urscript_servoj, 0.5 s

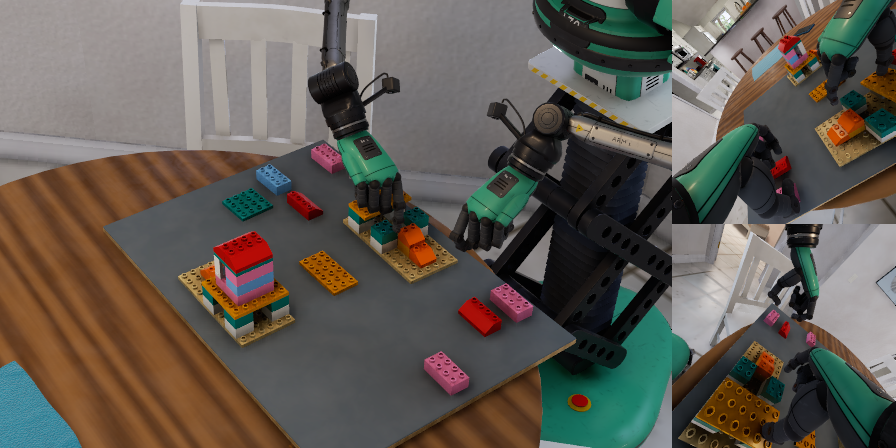R joints 84 38 -94 89 111 -46 -52, 494 -19 81, 2 8 -100, 2 100 8, 54, tips 15 -1 124, 15 92 125, 6 44 74, -10 40 66, -22 39 59. L joints 64 62 -77 133 32 -76 75, 430 155 98, 0 0 -100, -100 -1 0, 23, tips 16 -20 106, 17 -73 107, 6 -43 74, -10 -40 66, -21 -39 60. Torso joints 235. Base. Camera 1376 1079 1162, -46 -64 -62, -81 58 1
servoj([1.4687, 0.6563, -1.6416, 1.5486, 1.9432, -0.8070, -0.9088]) # right
rq_move(111) # right
set_thumb([0.015, -0.001, 0.124]) # right
set_index([0.015, 0.092, 0.125]) # right
set_middle([0.006, 0.044, 0.074]) # right
set_ring([-0.010, 0.040, 0.066]) # right
set_little([-0.022, 0.039, 0.059]) # right
servoj([1.1187, 1.0834, -1.3487, 2.3140, 0.5501, -1.3245, 1.3057]) # left
rq_move(194) # left
set_thumb([0.016, -0.020, 0.106]) # left
set_index([0.017, -0.073, 0.107]) # left
set_middle([0.006, -0.043, 0.074]) # left
set_ring([-0.010, -0.040, 0.066]) # left
set_little([-0.021, -0.039, 0.060]) # left
set_torso([0.235])
set_base([0.000, 0.000, 0.0000])

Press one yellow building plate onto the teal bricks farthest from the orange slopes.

servoj([1.5097, 0.7855, -1.6842, 1.7949, 1.9011, -0.7362, -0.7955]) # right
rq_move(120) # right
set_thumb([0.015, 0.002, 0.125]) # right
set_ring([-0.010, 0.040, 0.065]) # right
set_little([-0.021, 0.039, 0.059]) # right
servoj([1.1230, 1.0842, -1.3451, 2.3157, 0.5563, -1.3271, 1.3033]) # left
rq_move(193) # left
set_middle([0.007, -0.043, 0.074]) # left
set_torso([0.234])
set_base([0.001, 0.000, -0.0005])
